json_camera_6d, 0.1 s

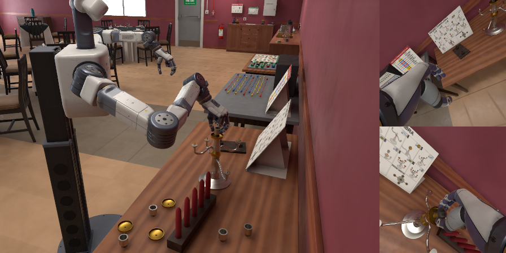R 121 12 1239, -1 91 41, 95 14 -28, 22, tips 15 25 124, 24 63 125, 5 62 125, -10 43 56, -22 42 51. L -140 -320 1714, -2 92 40, -97 -11 21, 55, tips 15 -12 125, 24 -82 125, 6 -82 126, -10 -40 66, -21 -39 59. Base. Camera 769, 2 -92 -40
{"right": {"position": [0.121, 0.012, 1.239], "rotation": [0.314, -0.383, 0.868, 0.949, 0.135, -0.284], "gripper": 0.022, "thumb": [0.015, 0.025, 0.124], "index": [0.024, 0.063, 0.125], "middle": [0.005, 0.062, 0.125], "ring": [-0.010, 0.043, 0.056], "little": [-0.022, 0.042, 0.051]}, "left": {"position": [-0.140, -0.320, 1.714], "rotation": [-0.236, 0.388, -0.891, -0.972, -0.109, 0.210], "gripper": 0.055, "thumb": [0.015, -0.012, 0.125], "index": [0.024, -0.082, 0.125], "middle": [0.006, -0.082, 0.126], "ring": [-0.010, -0.040, 0.066], "little": [-0.021, -0.039, 0.059]}, "base": [0.000, 0.000, 0.000]}

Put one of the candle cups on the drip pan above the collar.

{"right": {"position": [0.122, 0.011, 1.239], "rotation": [0.474, -0.347, 0.809, 0.880, 0.203, -0.429], "gripper": 0.007, "thumb": [0.017, 0.043, 0.120], "index": [0.022, 0.053, 0.123], "middle": [0.006, 0.057, 0.123], "ring": [-0.010, 0.043, 0.056], "little": [-0.021, 0.041, 0.052]}, "left": {"position": [-0.140, -0.319, 1.714], "rotation": [-0.236, 0.387, -0.891, -0.972, -0.108, 0.210], "gripper": 0.055, "thumb": [0.015, -0.012, 0.125], "index": [0.024, -0.082, 0.125], "middle": [0.006, -0.082, 0.126], "ring": [-0.010, -0.040, 0.066], "little": [-0.022, -0.039, 0.059]}, "base": [0.000, 0.000, 0.000]}
